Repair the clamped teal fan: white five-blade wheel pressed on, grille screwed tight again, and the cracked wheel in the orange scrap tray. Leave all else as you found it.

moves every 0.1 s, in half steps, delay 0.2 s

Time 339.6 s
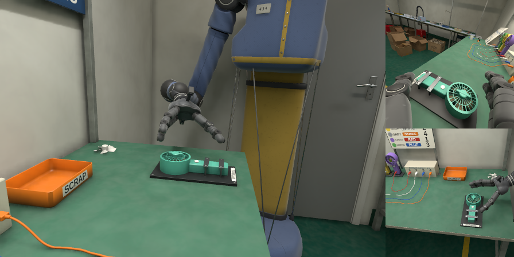C514 R501549423519538409404486474152t500408677i515590678m485590678e504546605

R503498500
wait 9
B501503500
B504512500
B507523500
B511533500
B514543499
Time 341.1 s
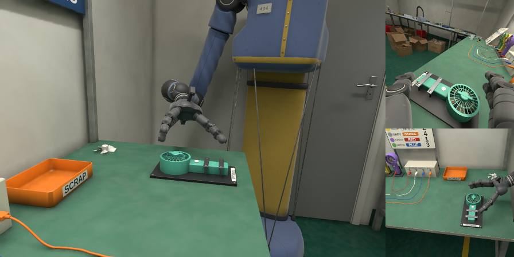C514 R503549421519537409404487474152t500408677i515590678m485590678e506546603

B516551499
B518556500
B520560500
B520561499
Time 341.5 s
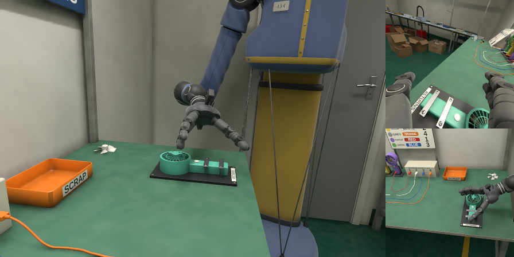C514 R518549405519538409404486474152t500408677i515590678m485590678e519546590

B519559499
B518556500
B516550500
B514543500
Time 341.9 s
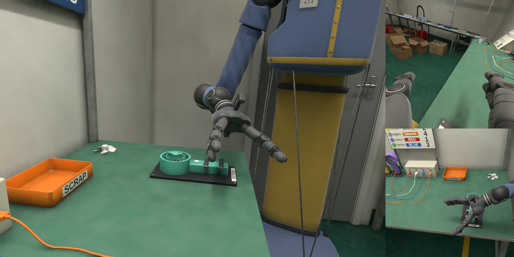C514 R537549386519538409404486474152t500408677i515590678m485590678e539546571

B511533500
B507522500
B503511500
hold
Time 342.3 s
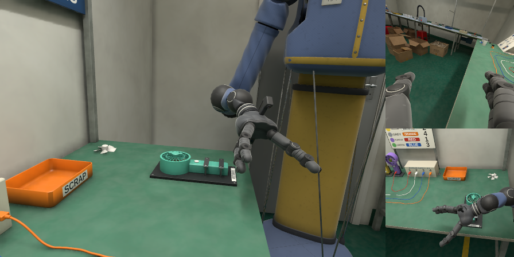C514 R550549373519538409404486475152t500408677i515590678m485590678e553546557

hold
hold
hold
hold
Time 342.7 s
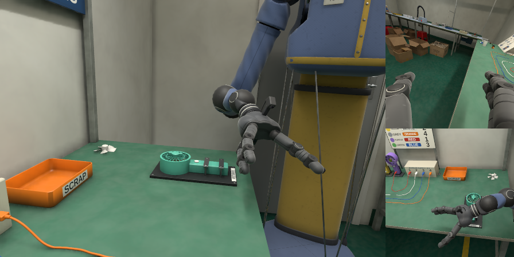C514 R550549373519537409404487474152t500408677i515590678m485590678e555546555

hold
hold
R495486504496480511500t500501500i500499500m500499500
R491474505491460523500t500510500i500490500m500490500
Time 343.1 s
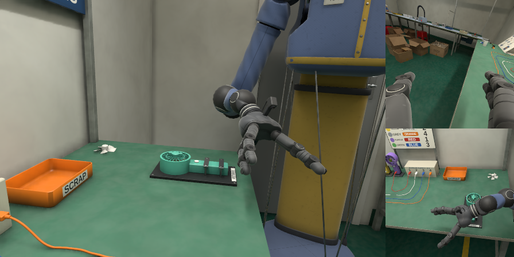C514 R551549372519538409404486474152t500408677i515590678m485590678e555546554

R484472508493452529500t500512500i500488500m500488500
R483470511495450532500t500511499i500489499m500489499
R482468512499452537500t500508499i500490499m500490499
R480468514502456540500t500507500i500489500m500489500
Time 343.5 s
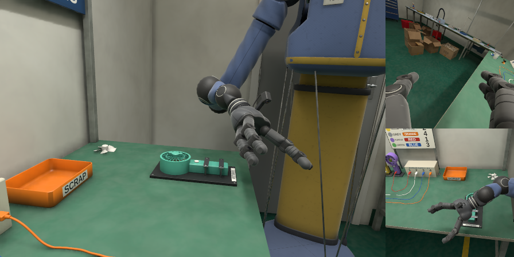C514 R549545374537538415419469451138t500419677i515579679m485579679e537540552

R477468516507460543500t500506500i500488500m500488500
R475470520510464544500t500506500i500488500m500488500
R472472523513468544500t500507500i500488500m500488500
R471474524514474545500t500508500i500488500m500488500
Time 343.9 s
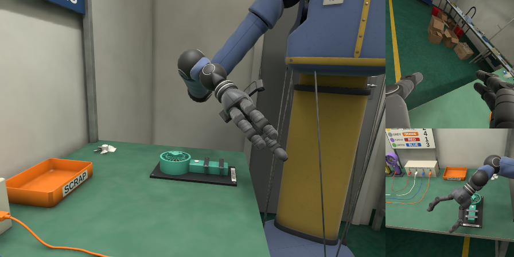C514 R544539377547553430450450429117t500427677i515566678m485566678e512525542

R468476524516480544500t500508500i500488500m500488500e411410454
R466480525519486542500t500509500i500488499m500488499e415404456
R461484532520492540500t500509500i500488493m500488493e436420454
R460488533522494539500t500510500i500488488m500488488e453438453
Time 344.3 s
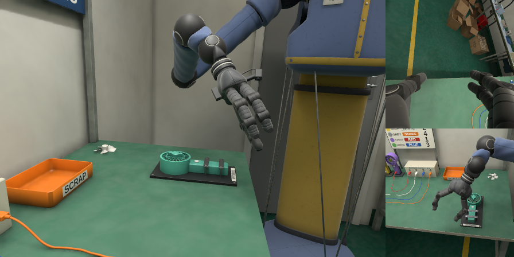C514 R536535383535576445483447417090t500437677i515550678m485550678e488503530

R463490530519498533500t500510500i500487484m500487484e459440459
R466492528519502526500t500510499i500489488m500489488e456434469
R468496527518502522500t500512491i500490493m500490493e452420473
R468498527516502520500t500512486i500492498m500492498e449410479
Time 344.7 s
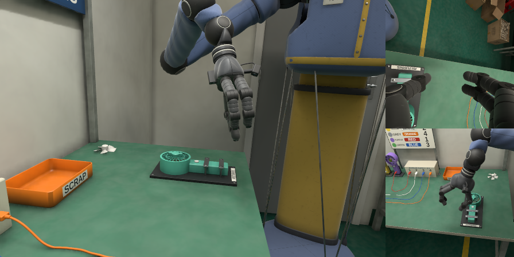C514 R527534389517588456496456410065t500448677i515535664m485535664e481493524

R466500528516504516500t500512484e453408484
R464502529516506513500t500511489e459412485
R464504529516506513500t500508495i500498500m500498500e465412482
R457508533519508513500t500507499e468412483
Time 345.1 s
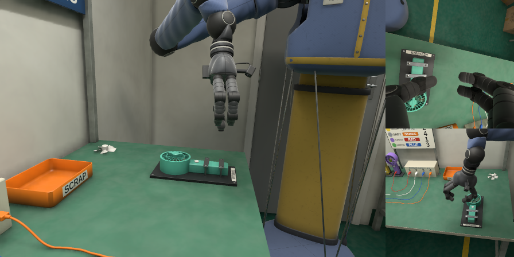C514 R519535396504594466498466406040t500464662i515526660m485526660e471475519

R446514542522510511500t500505500e472412484
R442518545524510507500t500499501i500496499m500496499e475416489
R437522546524510501500t500502500i500500501m500500501e479420494
R440528544523508497500i500501500m500501500e483430498
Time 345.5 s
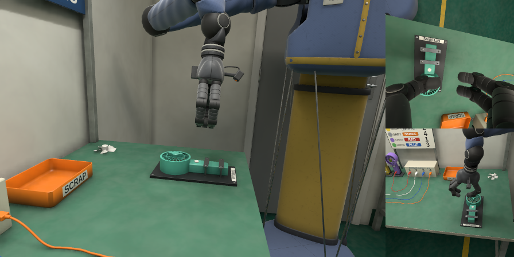C514 R508538404494598480495479402030t500472659i515525660m485525660e464455515

R449528539519506495500e487440500
R460524530515504493500i500501500m500501500e492454499
R474518522511502491500e496472498
R485510513508502494500e497484500
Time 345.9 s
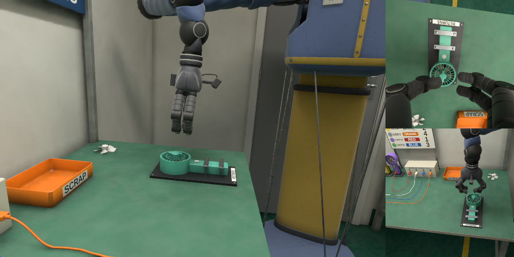C514 R495545413496600495489495401029t500473659i515525660m485525660e460439514

R494504505e499490498
R501500502502500499500e499490496
Re499492498
hold
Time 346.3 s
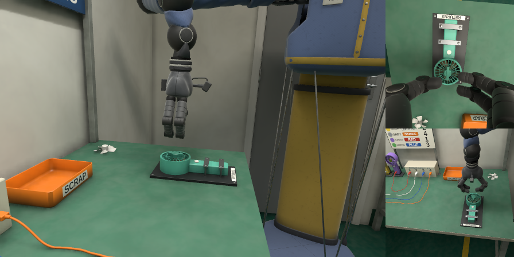C514 R491547416500600500487500401029t500473659i515525660m485525660e459434514

hold
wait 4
R506494501
hold
hold
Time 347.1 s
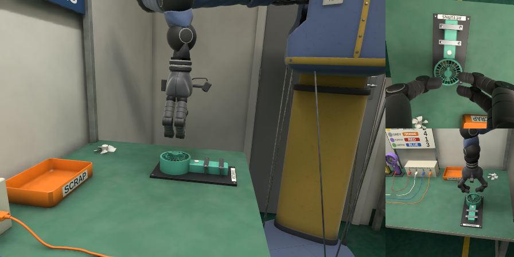C514 R491547416500600500487500401029t500473659i515525660m485525660e459433513

hold
R504518505e500498497
R503540510e501496494
R502550509e502508496
R501548504e503520500
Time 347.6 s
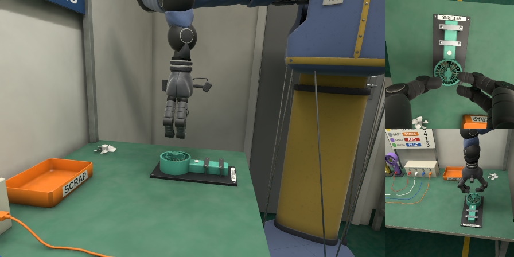C514 R492549416500600500487500401029t500473659i515525660m485525660e459433513

R503540503e503520500
R503532503498502501500
R503522500
R504516502
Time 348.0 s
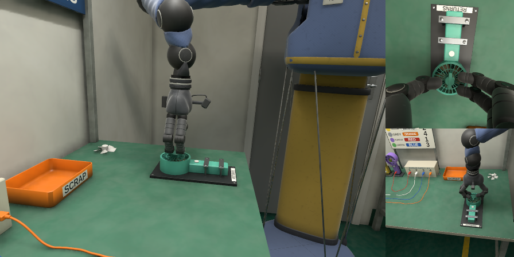C514 R492560417500600500488501401029t500473659i515525660m485525660e459435511

hold
R501502502
Rt500505500i500495500m500495500
hold
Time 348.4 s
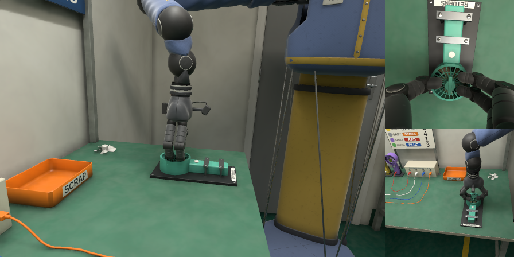C514 R492564417500600500487500401029t500473658i515525660m485525660e460437511

hold
Rt500503501i500496501m500495501
Ri500496501
Rt500503500i500496500m500499500
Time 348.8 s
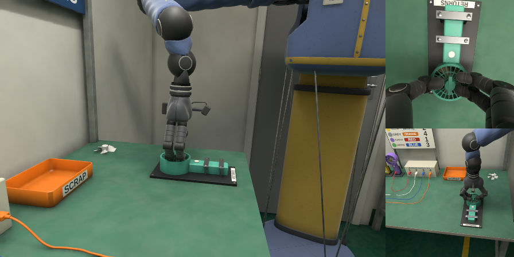C514 R492564417500600500487500401021t500478658i515521659m485521660e460437511

R503502503t500504500i500495500m500501500
Rt500499500i500495500
hold
Ri500495500
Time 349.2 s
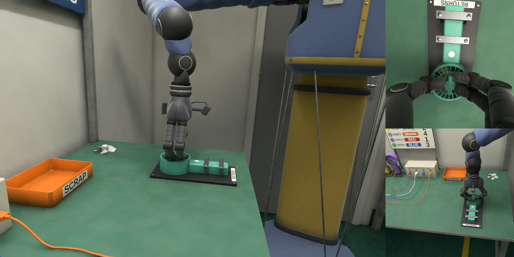C514 R492564417500600500487500401016t500480658i515516660m485520660e460437511

hold
Rt500501500i500501500
Rt500506497i500497498m500496498
Rt500511495i500493496m500491496
Rt500514493i500489495m500488495
hold
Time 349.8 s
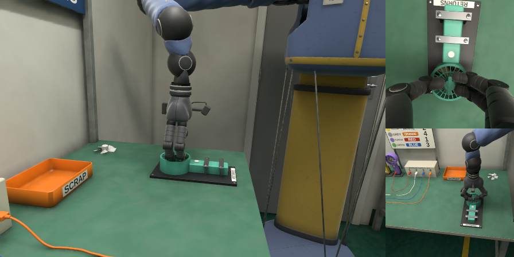C514 R492564417500600500487500401015t500479658i515514659m485520660e460437511

Rt500514493i500489495m500488495
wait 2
R501498502500486500500
R501496502500468500500
R501496502500440500500
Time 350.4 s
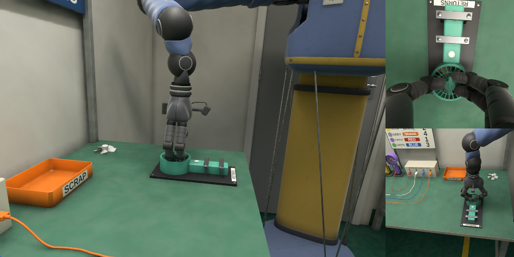C514 R492564417500600500490500400013t500481658i515513659m485519660e460437511

R500496503500414500500e499488496
R500496503500404500500
R500496500500402500500
R500496500502402499500e499486493
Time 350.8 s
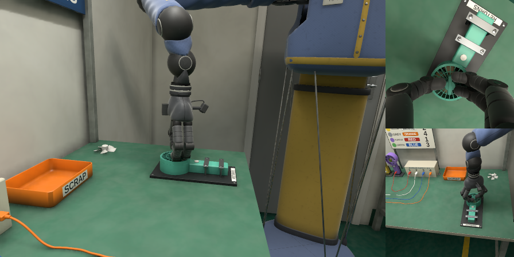C514 R491564418500600500537500407012t500481658i515512659m485519660e459435511

R500496500502402499500
R500496497500402500500e499484493
R500496497500402500500
R502496496502404499500
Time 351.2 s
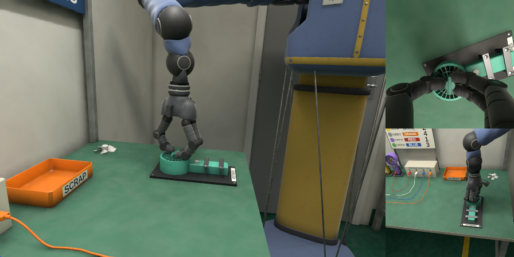C514 R491564419500600500590500456012t500481658i515511659m485519660e459432510

R503496495502402499500e501488486
R503498495500402500500
R505496493500402500500e502484483
R505496493503402500500e502486480
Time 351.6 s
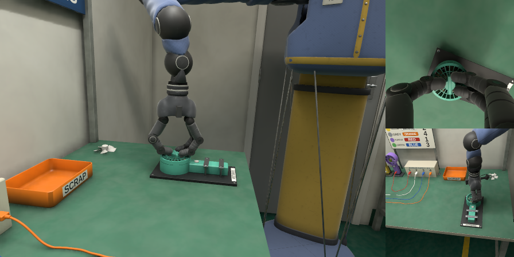C514 R490563418500600500596500528012t500481658i515511659m485519660e459429509

R508496494503402500500e502484480
R507496496500404500500e501482486
R509498495500406500500
R507498496501422502500
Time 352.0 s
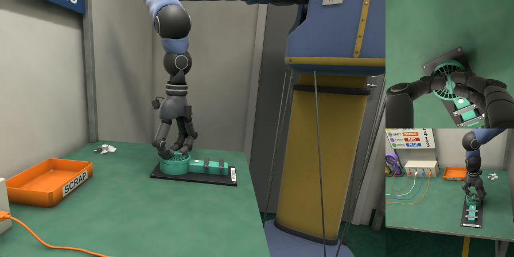C514 R489563417500600500552500585011t500481658i515510659m485519660e459425506

R509496498500442500500t500510494i500494497m500491496
R509496498500468500500t500504498i500498499m500497499
Rt500499500i500501500m500501500
Rt500497500i500502500m500502500
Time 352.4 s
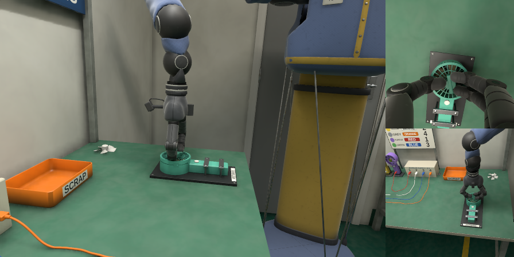C514 R489563417500600500504500600011t500481658i515510659m485519660e459422505

Rt500496500i500504500m500503500
Rt500495500i500505500m500505500
Rt500497500i500512501
Ri500512501m500504500
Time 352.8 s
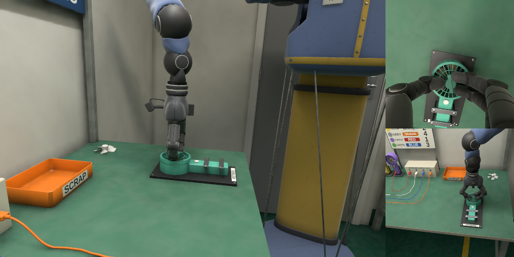C514 R490563417500600500501500600016t500478658i515512659m485521660e459422504

Ri500510501
Rt500500501i500503501
Ri500499501
Ri500498500
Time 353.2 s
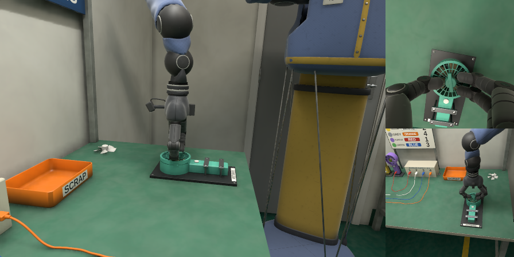C514 R490563417500600500502500600027t500476658i515525660m485525660e459422504

Rm500497500
R503494500t500503499i500499499m500499500
R504490502500502500500t500505498i500497499m500497499
R506484501500518500500t500507497i500495498m500496498
R507482502500538500500t500498501i500500501m500499501
R506486501498562501500m500500501e499506506
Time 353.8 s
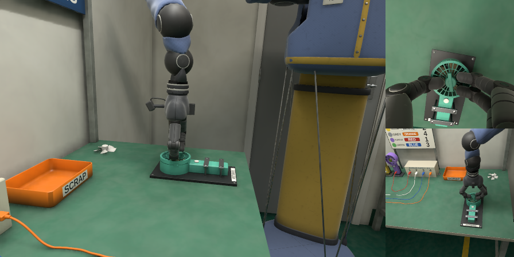C514 R490562417500600500502500600023t500478658i515522659m485524660e459422504

R504490502498584501500t500495502e499508506
R503494500500592500500
R501496502500594500500
R501498502500596500500
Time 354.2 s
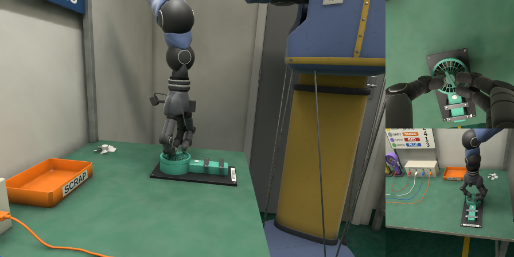C514 R491560417500600500546501589023t500477659i515522660m485523660e459422506

R504496502500596500500e499514508
R504498502498594501500
R503496500498594501500
R501496502500594500500e501516507
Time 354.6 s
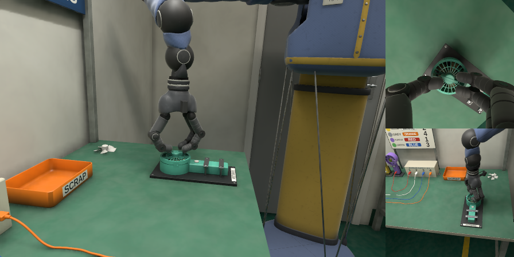C514 R491560417500600500596500527024t500476659i515522660m485523660e459427508

R503498503500594500500
R503498500498596501500
R504498502498596501500e501514504
R503496500498594501500
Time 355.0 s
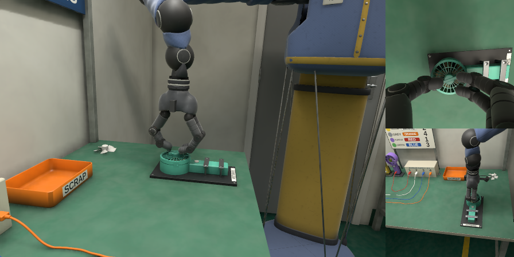C514 R491560417500600500590500457024t500476659i515522660m485523660e459430510

R504496502499594498500
R503498503499590498500e501514507
R501502502500580500500
R503506500498560501500
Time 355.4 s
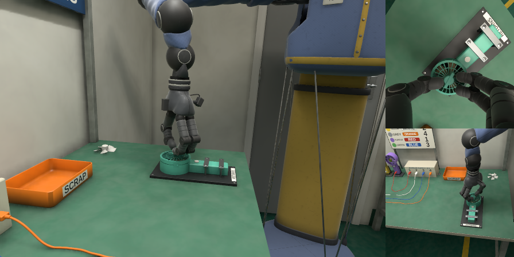C514 R491560417500600500539500408024t500476659i515522660m485523660e459433511

R503510500498540501500t500502500i500499500
R504512502500520500500t500506500i500495500m500495500
R503510500t500506500
R503504500i500495500
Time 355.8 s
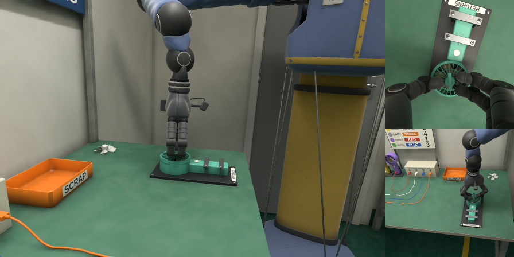C514 R491562417500600500500500400023t500477659i515522660m485522660e459436511

R503500500500500500500t500498500i500495500m500495500
Ri500495500m500500501
Ri500495500
Ri500495500m500501500
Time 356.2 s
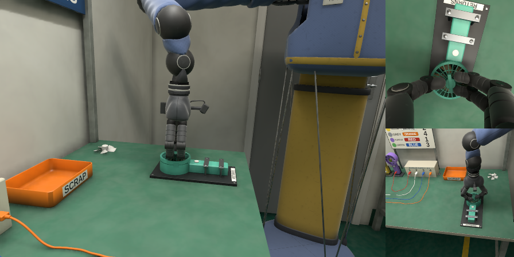C514 R491563417500600500498500400015t500479659i515516660m485518660e459436511

Ri500495500
Rt500501500i500499500m500499500
Rt500507497i500497498m500495498
Rt500512494i500493495m500490495
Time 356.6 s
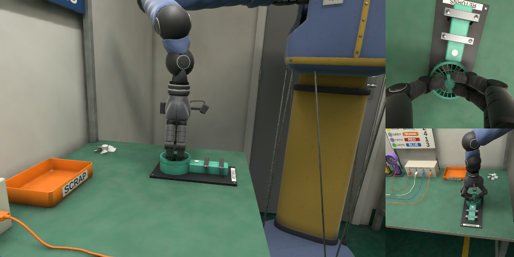C514 R491563417500600500498500400014t500478659i515512660m485518660e459436511

Rt500515492i500489494m500488494
hold
R504498502500486500500t500514493m500487494
R501498502500466500500
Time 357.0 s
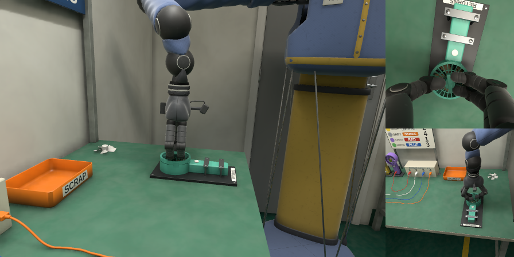C514 R491563417500600500498500400011t500480658i515511659m485517660e459436511

R501498502500440500500e499486493
R501498502501418502500m500486493
R501498502501408502500
R501498502503406500500
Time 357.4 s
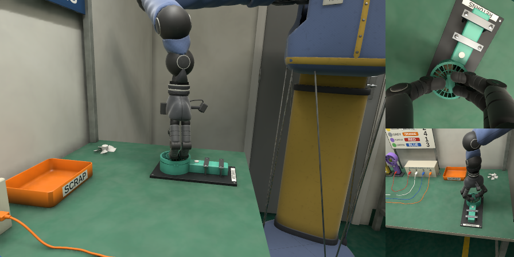C514 R491563417500600500539500408011t500480658i515511660m485517660e459433511

R503498500503404500500e500486490
R503498500500404500500
R503498500500404500500
R503498500501404502500e500484490
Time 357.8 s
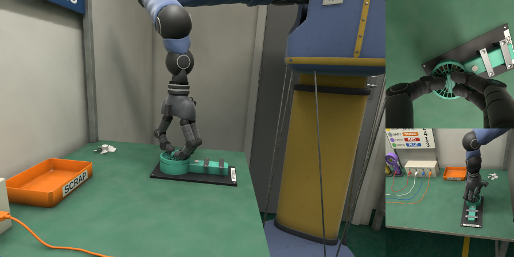C514 R490563418500600500586500448011t500480658i515510660m485517660e459431510

R503498500501402502500
R504498499503404500500
R504498499503404500500
R504498499501404502500e501486486
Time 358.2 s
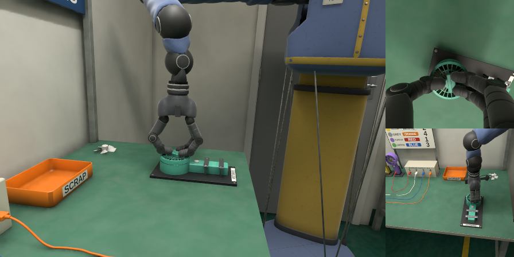C514 R490563418500600499598500518011t500480658i515510660m485517660e459428509

R504498499500404500500
R506498501500404500500
R506498501501404502500e501484486
R507498499501410502500
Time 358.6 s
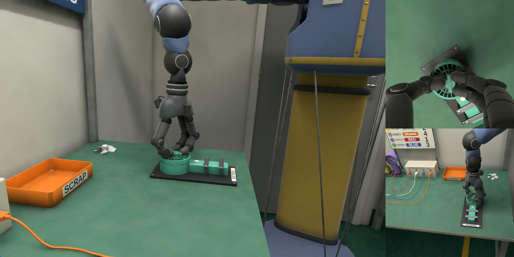C514 R490563417501600500562500579011t500480658i515510660m485517660e459425507

R507498499500426500500
R507498502500448500500t500510495i500493496m500491495
R507498502500474500500t500502499i500498499m500498499
Rt500499500i500501500m500501500
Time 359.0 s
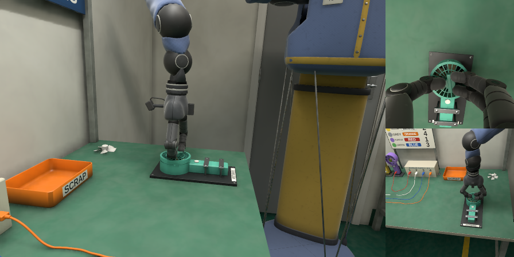C514 R490563417500600500503500600011t500480658i515510660m485517660e459421505

R507498502498498501500t500497500i500503500m500503500
Rt500496500i500504500m500504500
Rt500495500i500508500m500506500
Rt500496500i500512500m500506500
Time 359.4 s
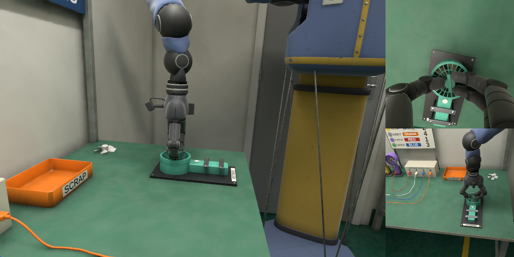C514 R490563417500600500499500600015t500478658i515512660m485518660e459421505

Rt500499500m500505500
Rt500501500i500505500m500504500
Ri500501500
Ri500499500
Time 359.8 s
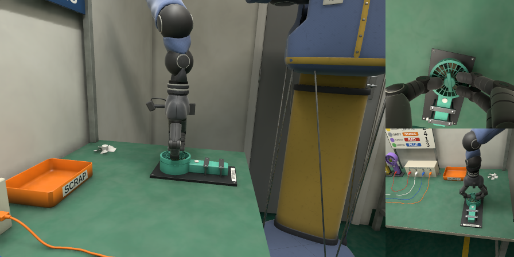C514 R490563417500600500499500600027t500474658i515523660m485524660e459421505

R504496502
R503494500
R501492502m500499500
R503490500501504502500m500497500
R504486499500520500500
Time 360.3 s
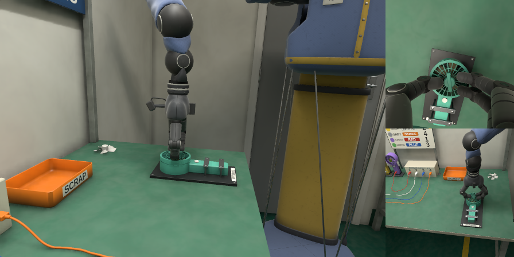C514 R490562417500600499499501600026t500475658i515523660m485526660e459421505

R504482499500542500500e500498500
R503486500500568500500e500504503
R503490500500588500500e499516508
R501496502500594500500e499520511
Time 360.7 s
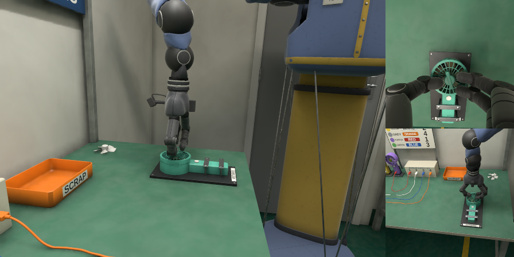C514 R490560417500600500530500595025t500475658i515523660m485523660e459421505

R501496502498594501500
R503496500498596501500e499514508
R504498502500596500500
R503496500500596500500
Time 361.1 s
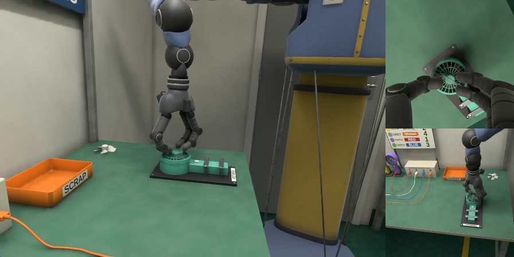C514 R490559417500600500581500559025t500475658i515523660m485523660e459424507

R501496502500596500500
R503498503498596501500e501514504
R503498503498594501500
R504496502500594500500
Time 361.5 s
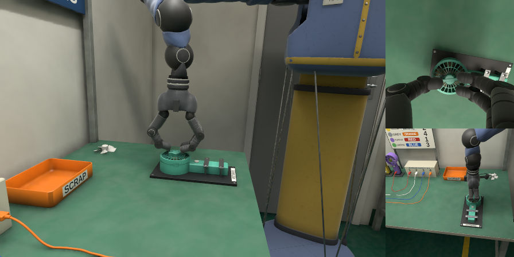C514 R490559417500600500599500489025t500475658i515523660m485523660e459427509

R504496502499596498500e501516507
R503498500498596501500
R503498500498592501500
R504500502500582500500
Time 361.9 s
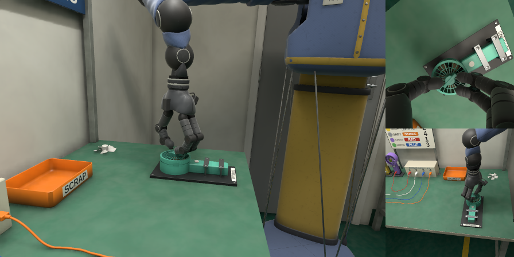C514 R490559418500600500567500426025t500475658i515523660m485523660e459430510

R503504503500564500500e501510502
R503510500500544500500
R502512499498524501500t500504500i500495500m500496500
R503512500
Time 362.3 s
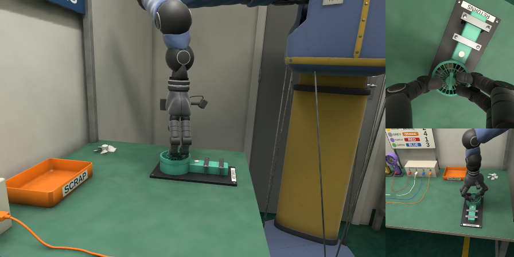C514 R490561418500600500517500402025t500475658i515523660m485523660e459433511

R503506500500502500500t500504500m500496500
Rt500503500i500495500m500496500
Rt500498501m500496501
Rt500498500i500496500m500496500
